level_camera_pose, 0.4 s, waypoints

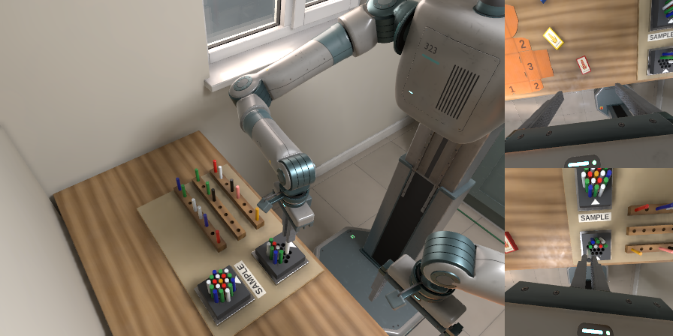R 95 856 551, 0 100 1, -40 -1 92, 11. L 304 777 289, 0 100 0, -58 0 81, 128. Base. Camera 1049, 0 73 68, 100 1 0
R524714388500600501460499592011 L576694322500600500442500581128 B500500500

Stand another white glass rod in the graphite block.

R524728388500600501460499592000
